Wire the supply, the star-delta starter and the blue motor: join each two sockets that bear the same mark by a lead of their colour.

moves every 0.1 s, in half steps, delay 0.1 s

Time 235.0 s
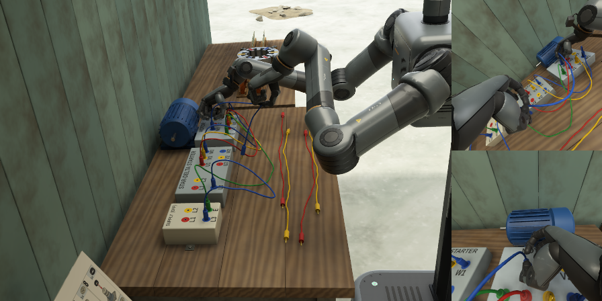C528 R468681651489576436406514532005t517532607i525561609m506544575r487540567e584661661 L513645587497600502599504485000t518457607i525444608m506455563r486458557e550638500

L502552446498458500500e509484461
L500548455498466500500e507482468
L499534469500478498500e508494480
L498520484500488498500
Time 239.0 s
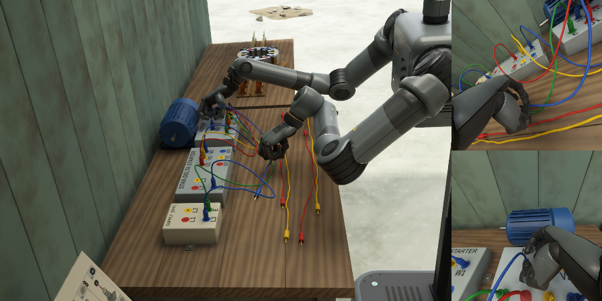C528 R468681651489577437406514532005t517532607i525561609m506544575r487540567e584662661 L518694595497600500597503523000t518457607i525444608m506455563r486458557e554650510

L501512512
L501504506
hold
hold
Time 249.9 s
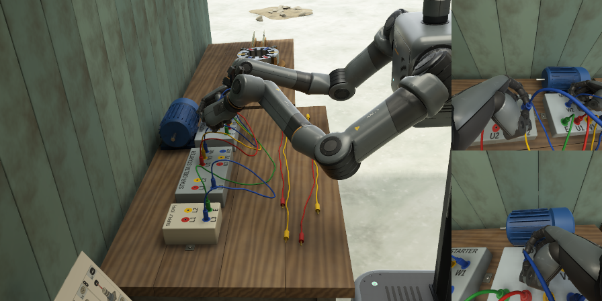C528 R468681651489577437406514532005t517532607i525561609m506544575r487540567e584662661 L478666608504578563599487510000t514465607i525444610m506455563r486457556e551646508

L501566498t505483491i498518487m500500499r500499499
L500544500t505487494i499514491
L500524500
L500514498t505485493i499516489m500500501
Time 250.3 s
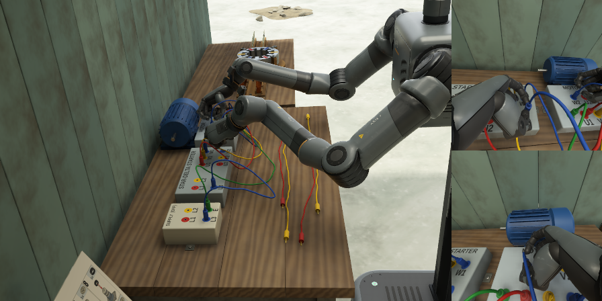C528 R469681651489577437406514532005t517532607i525561609m506544575r487540567e584662661 L478678608504577564599486510000t515466607i525444611m506455562r486456555e556652508

Lt505482491i499518487r500500501
Lt506480489i499520485
Lt506478487i498522483
Lt507475485i498524480r500501500
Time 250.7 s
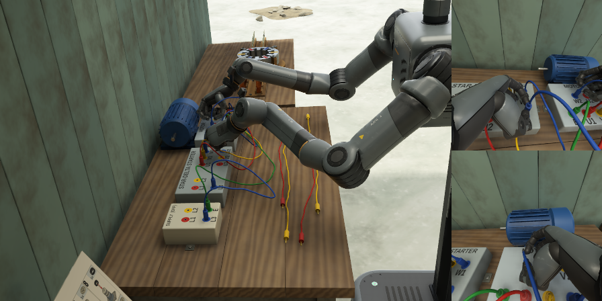C528 R469681651489576437406514532005t517532607i525561609m506544575r487540567e584662661 L478679608504577564599486511000t515465608i525444611m506455563r486456556e556653509

hold
Li498525480
Lt506479488i498522483
Lt506483491i499519487m500500499r500499499
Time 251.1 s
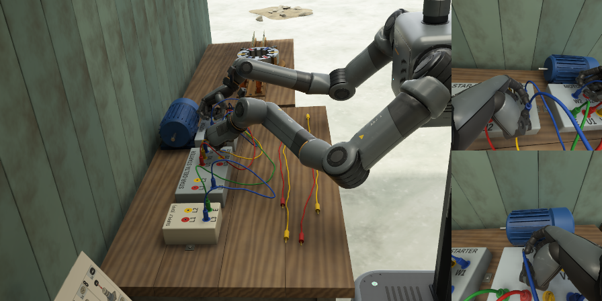C528 R469681651489576437406514532005t517532607i525561609m506544575r487540567e584662661 L478679608504577564598486511000t514465608i525444611m506455563r486457556e556653509

Lt505487494i499515490
hold
Lm500500501
Lr500500501
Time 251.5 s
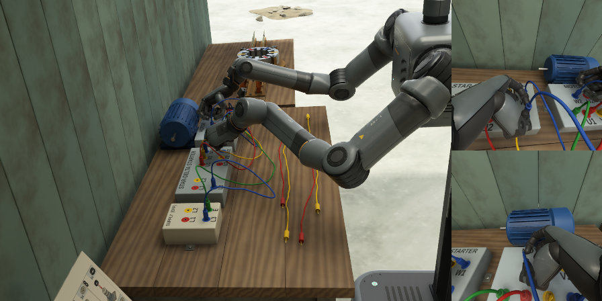C528 R469681651489576436406514532005t517532607i525561609m506544575r487540567e584662661 L478679608504577564598486511000t514466608i525444611m506455562r486456555e556653509

hold
hold
hold
hold
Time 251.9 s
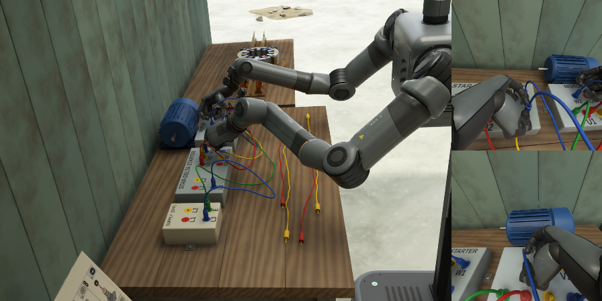C528 R469681651489576436406514532005t517532607i525561609m506544575r487540567e584662661 L478679608504577564598486511000t514466608i525444611m506455563r486456556e556653509

hold
hold
L498506499504500493500
L498510499509500488500
L498510499509500488500
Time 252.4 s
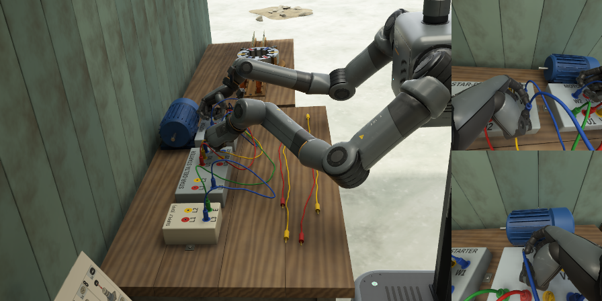C528 R469681651489576436406514532005t517532607i525561609m506544575r487540567e584662661 L478680608506575566598483510000t514466608i525444611m506455563r486456556e556653509

L498510499506500490500t505484492i499516488r500501500
L498510499t506482491i499518487
L497512497501500498500t506480489i498520485
L497514497501500498500t506477487i498522482
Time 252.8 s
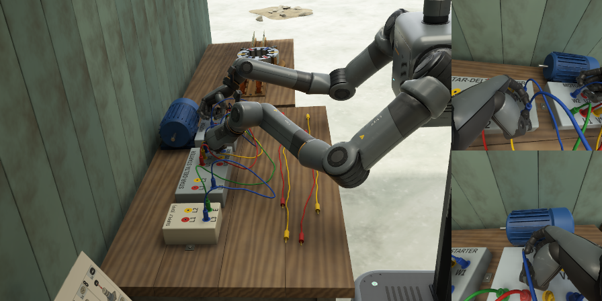C528 R469681651489576436406514532005t517532607i525561609m506544575r487540567e584662661 L478681609510572568597478509000t514466608i525444611m506455563r486457556e556653509

L497512497t507475485i498524480
L497508497t508474484i498525479
hold
hold
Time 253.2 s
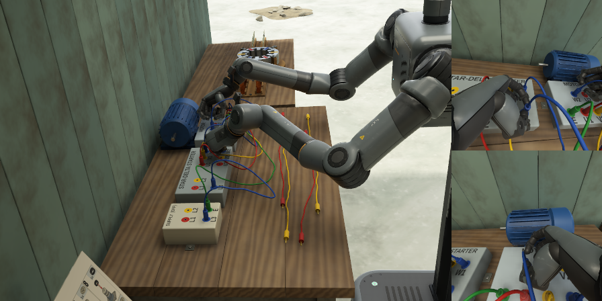C528 R469681651489576436406514532005t517532607i525561609m506544575r487540567e584662661 L478682609511572569597477509000t511465607i525446611m506455563r486457556e557654509

hold
hold
hold
hold
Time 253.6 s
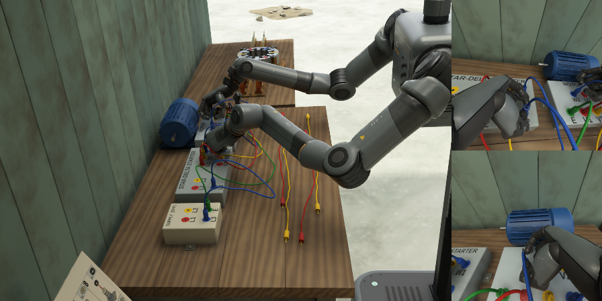C528 R469681651489576436406514532005t517532607i525561609m506544575r487540567e584662661 L478682609511572569597477509000t510464607i524447610m506455563r486457556e557654509

hold
L497506497
hold
hold
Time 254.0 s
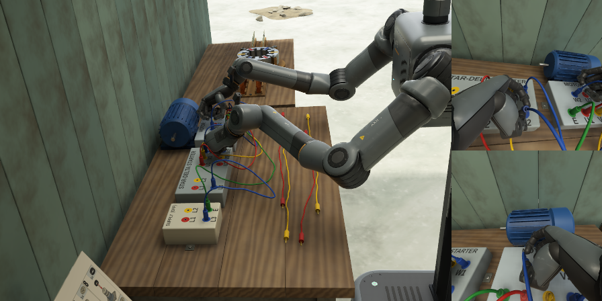C528 R469681651489576436406514532005t517532607i525561609m506544575r487540567e584662661 L478683608511572569597477509000t507462606i524448609m506455563r486457556e557654509

hold
hold
hold
L500498500
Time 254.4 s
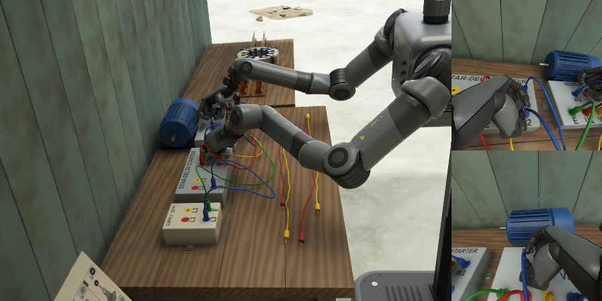C528 R469681651489576436406514532005t517532607i525561609m506544575r487540567e584662661 L478683608511572569597477509000t507462606i524449609m506455563r486457556e557654509

L500492502e493492497
L499486502
L500484500
L500490498t513478488i498520484
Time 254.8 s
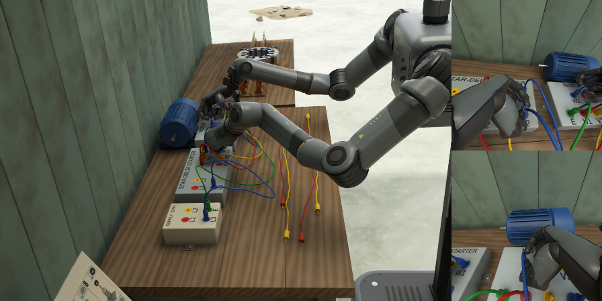C528 R468681651489576436406514532005t517532607i525561609m506544575r487540567e584662661 L478681609511572569597477509000t507462606i524449609m506455563r486457556e556653509

Lt513482491i499517487m500500499r500499499
L500500500t512486494i499513491m500499498
Lt512489496i499511493m500500499
hold
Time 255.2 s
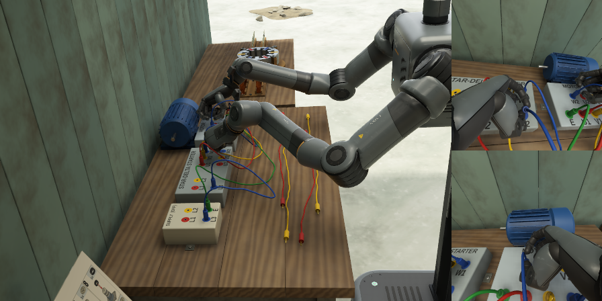C528 R468681651489577437406514532005t517532607i525561609m506544575r487540567e584662661 L478680609511572569597477509000t507462606i524448609m506454562r486456555e556652509

Li499512492m500501501
hold
hold
hold
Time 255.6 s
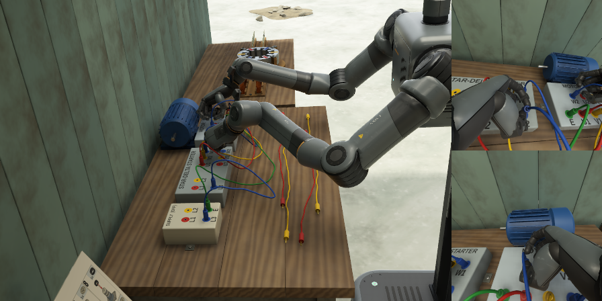C528 R468681651489577437406514532005t517532607i525561609m506544575r487540567e584662661 L478680609511572569597477509000t508463607i524447611m506455562r486456555e556652509

L502502500503500495500
L504502501504500491500
L506504501506500488500
L506504501506500488500
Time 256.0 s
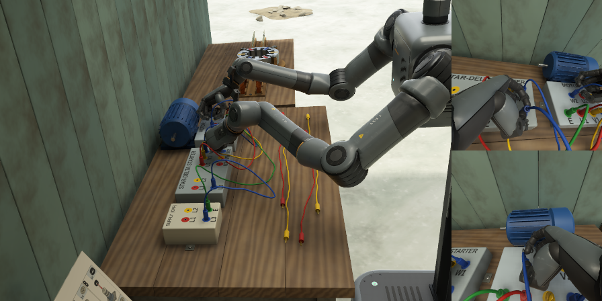C528 R468681651489577437406514532005t517532607i525561609m506544575r487540567e584662661 L479680609514570570596472508000t508463607i524447611m506455563r486456555e556652509

L504504501504500493500
L502502501503500495500
L500504500
L498506500
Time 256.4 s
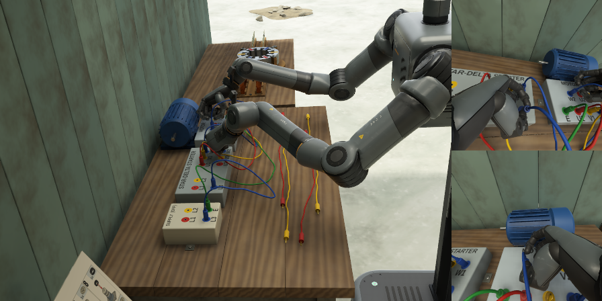C528 R468681651489577437406514532005t517532607i525561609m506544575r487540567e584662661 L479681609518567572594467508000t508463607i524447611m506455563r486456555e556653509

L498510500
L500510498t511485493i499515489m500500501r500501501
L500506498t511482491i499517486
Lt512480489i499519484
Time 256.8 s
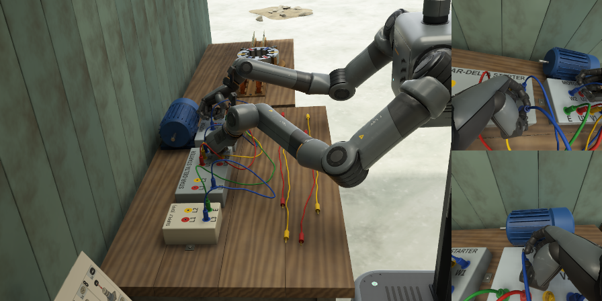C528 R469681651489576436406514532005t517532607i525561609m506544575r487540567e584662661 L479682609518567572594467508000t508463607i524447611m506455563r486457556e556653509

Lt512478487i498521482
Lt512476486i498523480
Lt513475485i498523480
hold
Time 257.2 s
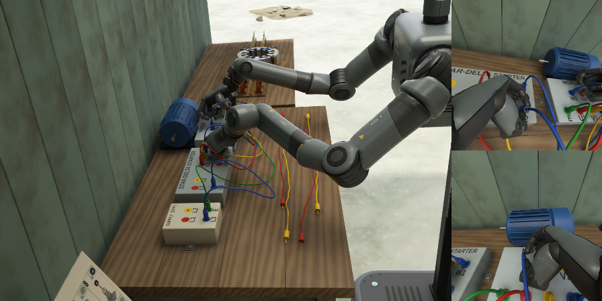C528 R469681651489576437406514532005t517532607i525561609m506544575r487540567e584662661 L479683609518567572594467508000t507463607i524449610m506455563r486457556e556653509

hold
hold
hold
hold
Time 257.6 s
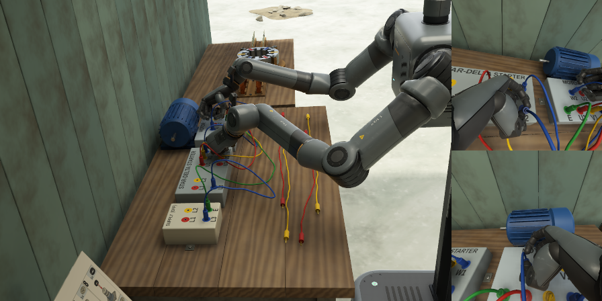C528 R469681651489577437406514532005t517532607i525561609m506544575r487540567e584662661 L480683609518567572594467508000t506462606i524450610m506455563r486457556e556653509

hold
hold
hold
hold
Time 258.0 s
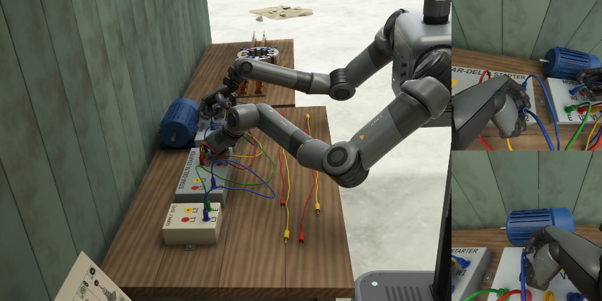C528 R469681651489577437406514532005t517532607i525561609m506544575r487540567e584662661 L480683609518567572594467508000t506462606i524450609m506455563r486457556e556653509

hold
L494500501498500500500
L492498502496500501500
L490498502494502501500
L488500503492502502500t516474485i499521481
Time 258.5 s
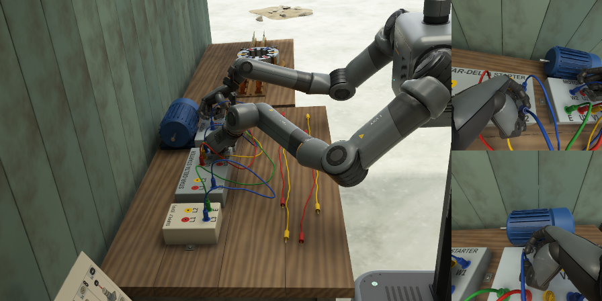C528 R469681651489577437406514532005t517532607i525561609m506544575r487540567e584662661 L479683609518568571594467508000t506462606i524451609m506455563r486457556e556652510

L486500503490500502500
L484502504490500502500
L484502504492502502500
L491502504t517477487
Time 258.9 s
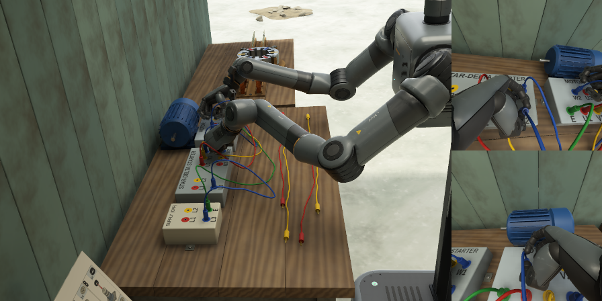C528 R469681651489577437406513532005t517532607i525561609m506544575r487540567e584662661 L478683609517573566594469510000t504460606i524452609m506455563r486457556e553650512

L498500500498500500500t516485493i499510491m500499499r500499499
Lt506498501i500497505m500499498
Lt506497500i500498504m500500499
Lt507494497i500501500
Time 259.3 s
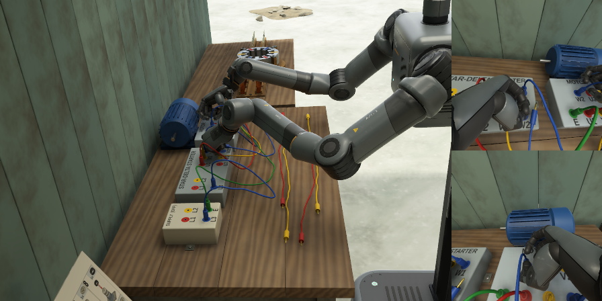C528 R469681651489577437406514532005t517532607i525561609m506544575r487540567e584662661 L476683610518575564595469510000t513446601i523466599m506454563r486457556e553649513

Lt507491494i500504496m500500501r500500501
Lt508490493i500505495m500500501
Lt508489492i500506495
hold
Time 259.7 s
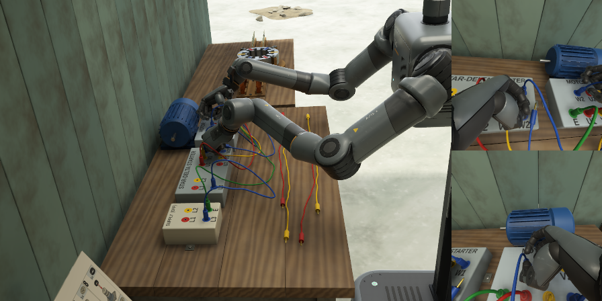C528 R468681651489577437406514532005t517532607i525561609m506544575r487540567e584662661 L476683610518575564595469510000t514444601i523465599m506455563r486456556e553649513

Lr500501500
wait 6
Lt506494495i500502498m500501502r500500501
Lt504508502i501489505m500502504r500501505
Lt503522506i502478508m500503507r500500507
Lt503527506i502474509m500500510r500502508
Li503470509m500499508r500502506
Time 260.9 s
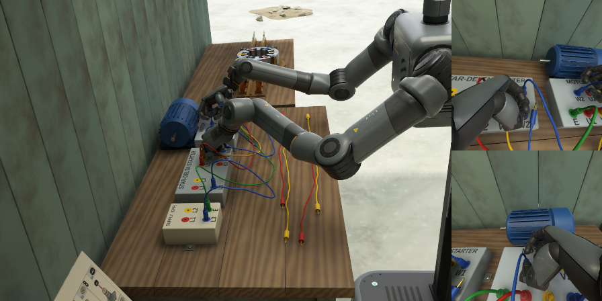C528 R469681651489577437406514532005t517532607i525561609m506544575r487540567e584662661 L477683610518575564595469510000t513449602i523460600m506457567r487458560e553649513

Lt502516504i502471507r500502505
Lt502506501i502481502
hold
L491504496r500499500
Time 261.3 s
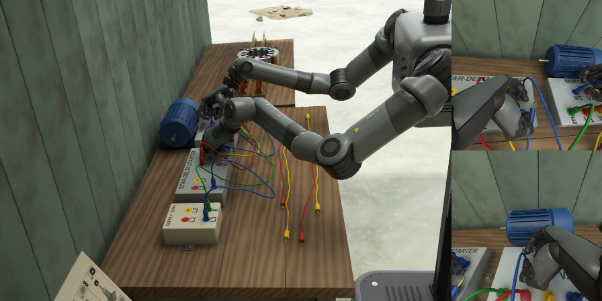C528 R469681651489576437406513532005t517532607i525561609m506544575r487540567e584662661 L478682610517575564595470510010t516471608i526433608m506456575r487460567e553649513

L489502496
L491470496i500492502r500500499
L491422496
L496394491i500497502
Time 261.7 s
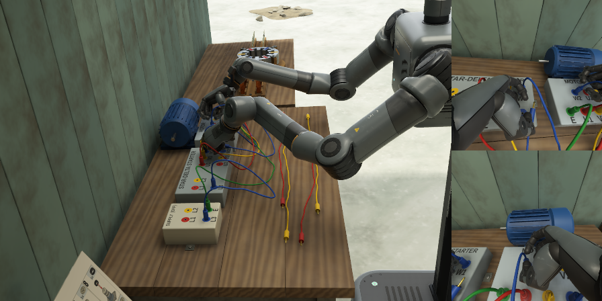C528 R469681651489576437406514532005t517532607i525561609m506544575r487540567e584662661 L477680610517575564595469510014t517473608i526428609m506456575r487460567e552649513

L504390481i500501501
L513412466i499507500
L515436449i499509499e500480455
L517464443
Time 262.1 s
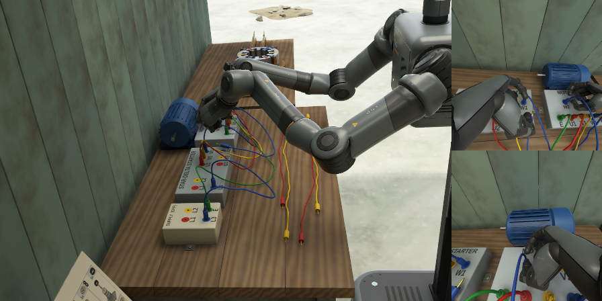C528 R469681651489576436406514532005t517532607i525561609m506544575r487540567e584662661 L478659606517575564595469511015t517473608i526427611m506456575r487460567e549643509

L517486441i499504499
L515498451i500502499
L511500469
L505500486
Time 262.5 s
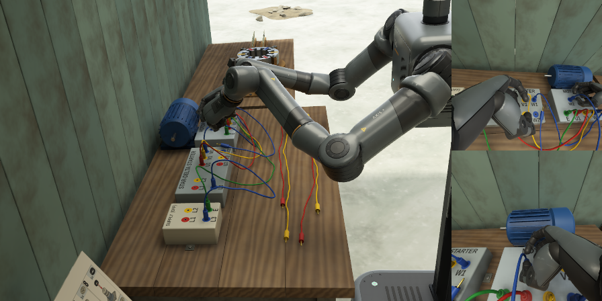C528 R468681651489576436406514532005t517532607i525561609m506544575r487540567e584662661 L481654593517575564595469511011t517472608i526434609m506456575r487460567e552642498

L501500496
hold
hold
L502500501498502500500i500501500
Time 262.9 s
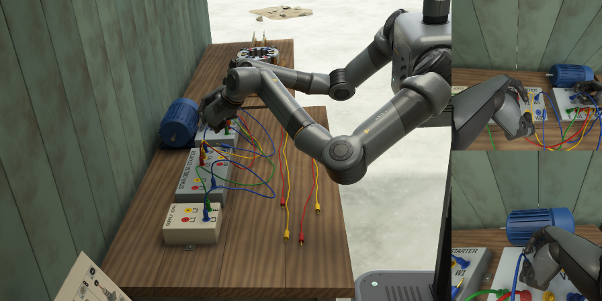C528 R468681651489576436406514532005t517532607i525561609m506544575r487540567e584662661 L482654591518575564595469510011t517473608i526435609m506456575r487460567e553642497

L514498507491506506500
L528498516482514512500t501494497i500506497m500500499r500500499
L556498530473520517500t500498500i500502500m500501500r500499500
L582496543468524520500t501495498i500505498m500500499r500500499
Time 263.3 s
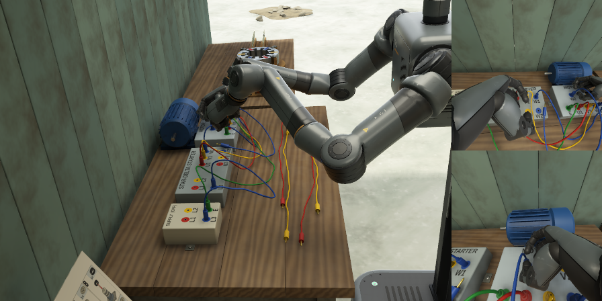C528 R468681651489577437406514532005t517532607i525561609m506544575r487540567e584662661 L485654593517580558596474507009t517472607i525437608m506456575r487460567e552641497

L599496555466526520500t501488496i499511495m500500497r500500497
L605502562466526520500t500501500i500501500m500500501r500500501e477480534
L591522563468526520500t499504502i500495503r500500501e477482542
L573546557468526520500m500500502r500500502
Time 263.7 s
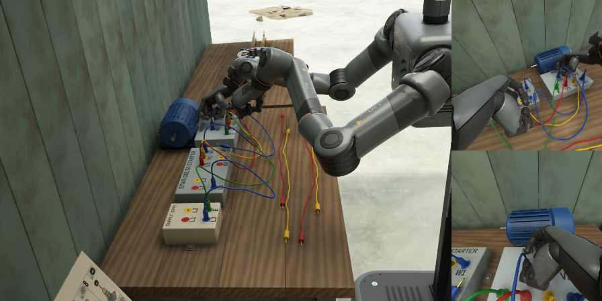C528 R469681651489577437406514532005t517532607i525561609m506544575r487540567e584662661 L505654603512594533599490493000t518463605i525445605m506456573r487460565e549638502

L545582545466526520500
L524610531467526518500
L508616517478518511500e507520521
L503610505489510507500e512524507
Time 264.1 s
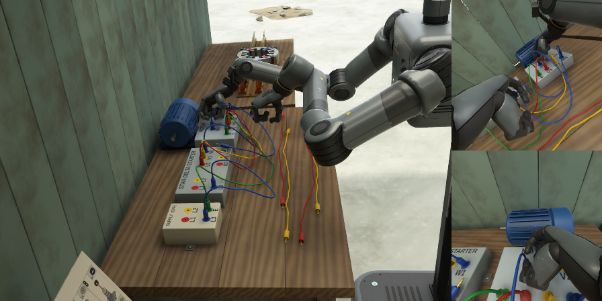C528 R469681651489577437406514532005t517532607i525561609m506544575r487540567e584662661 L516671612500600507597501475006t517470608i525438609m506456575r487460567e547638512

L502580500
L501552498500502502500
L500544500
L500546500
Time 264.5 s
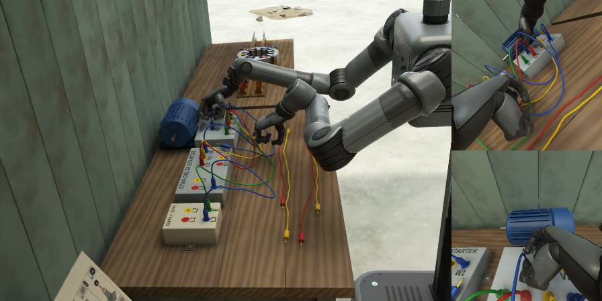C528 R468681651489577437406514532005t517532607i525561609m506544575r487540567e584661661 L516690613497600502595503470006t517470608i525437609m506456575r487460567e549643513

L502544500
L500536498
L500528500e503506503
L500524500e501502504
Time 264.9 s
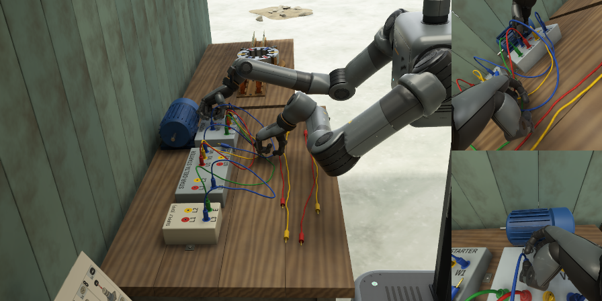C528 R468681651489577437406514532005t517532607i525561609m506544575r487540567e584661661 L516699613497600502595503470006t517470608i525437609m506456575r487460567e551647513

L500516500
L500510500
hold
hold
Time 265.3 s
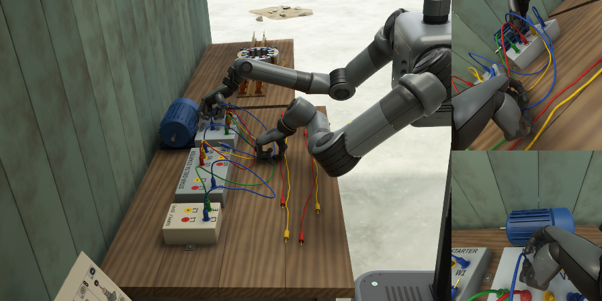C528 R469681651489577437406514532005t517532607i525561609m506544575r487540567e584661661 L516702613497600502595504470006t517470607i525437609m506456575r487460567e552647514

hold
L500504500t500494501i499505500
L498500500
Li499505500
Li499505500
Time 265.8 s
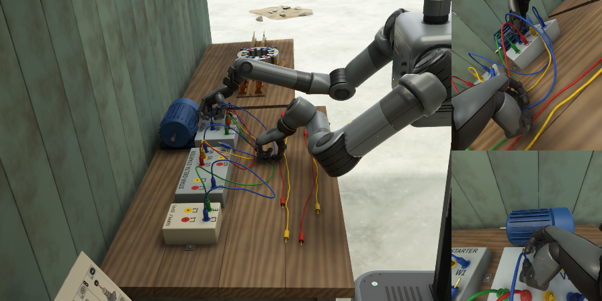C528 R469681651489576436406514532005t517532607i525561609m506544575r487540567e584661661 L516702613497600502595503470000t517465608i525442609m506456575r487460567e551647514

Li499505500
Lt500498500i499505500
Lt500497500i499505499
Lt500496500i499505499
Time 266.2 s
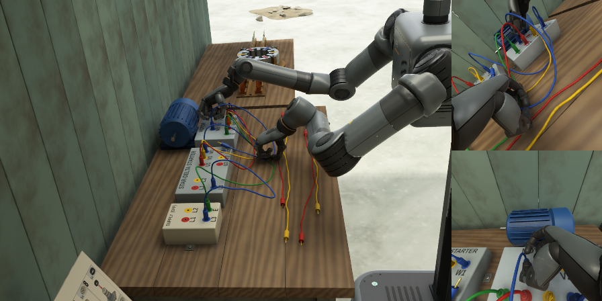C528 R469681651489577437406514532005t517532607i525561609m506544575r487540567e584661661 L516702613497600502595504470000t517464608i524447609m506456575r487460567e551647514

Li499505499
Lt500500499i500503499
Lt501497498i500504497m500500499r500500499
Lt501493497i499506496m500500497r500500497
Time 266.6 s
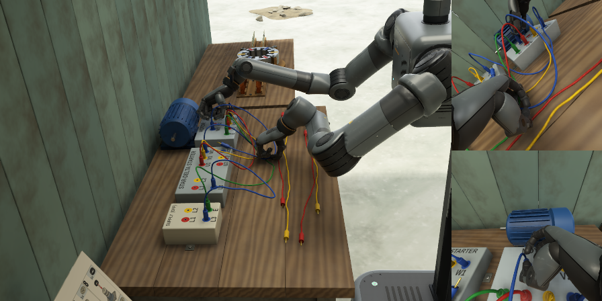C528 R469681651489577437406514532005t517532607i525561609m506544575r487540567e584661661 L516702613497600502595504470000t517463608i524449610m506456575r487460567e551647514

Lt501491496i499508495
Lm500500497r500500497
Lm500500497r500500497
Lm500500497r500500497
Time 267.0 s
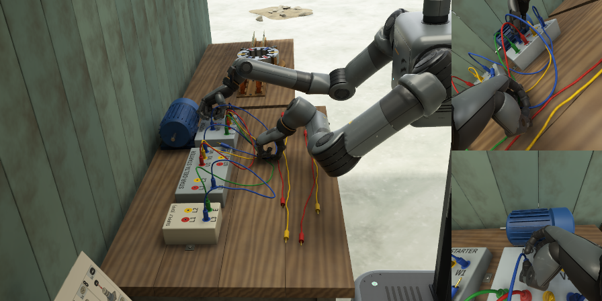C528 R469681651489577437406514532005t517532607i525561609m506544575r487540567e584661661 L516702613497600502595503470000t517462607i524450609m506456571r487460563e551647514

Lm500500497r500500497
L500498500m500500497r500500497
L500494500m500500497
L500488500m500500497r500499498
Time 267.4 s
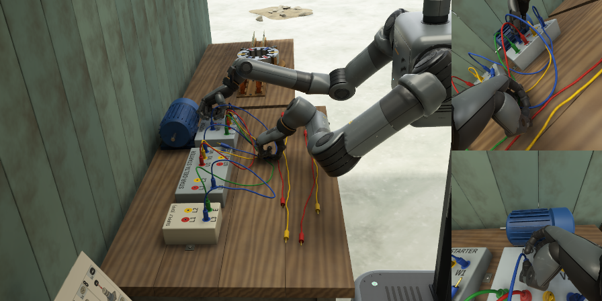C528 R468681651489577437406514532005t517532607i525561609m506544575r487540567e584661661 L516702613497600502595503470000t517462607i524450609m506456567r487460559e551647514

L500482500m500500497r500499498
L500472500
L502460500m500499498r500499499
L501448498
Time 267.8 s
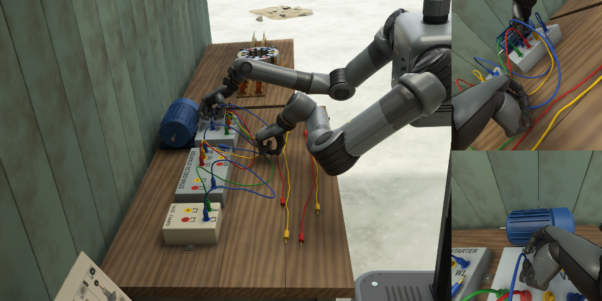C528 R468681651489576436406514532005t517532607i525561609m506544575r487540567e584661661 L516697613497600502595504470000t517462607i524450609m506456564r487459557e551646513

L500436498r500498499e485474497
L500426500e482470502
L500414502e482468504
L500406500e481464506
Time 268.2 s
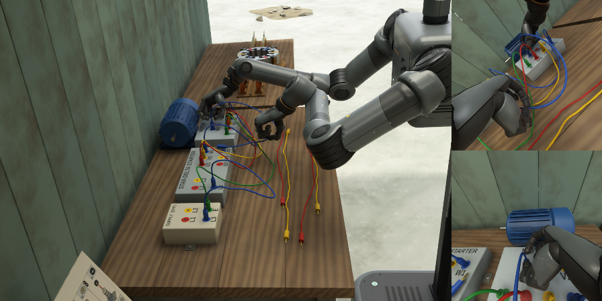C528 R468681651489576436406514532005t517532607i525561609m506544575r487540567e584662661 L516682613497600502595504470000t517462607i524450609m506455563r486457556e548641513

L500402500
L500402500500498498500
L500404502500494498500
L500410498498488500500
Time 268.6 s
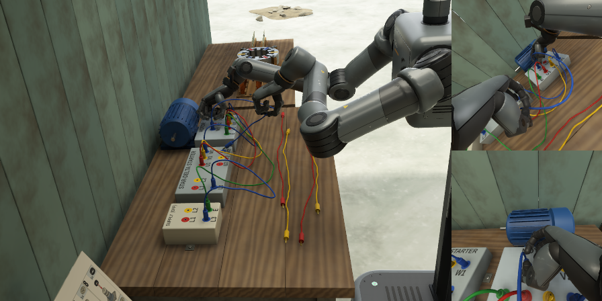C528 R468681651489577437406514532005t517532607i525561609m506544575r487540567e584662661 L516660613497600502596503471000t517462607i524450609m506455563r486457556e544634514

L499426488498482500500e488466517
L500446475500476500500
L502468454500470500500e495478487
L502488436500466500500e496468464
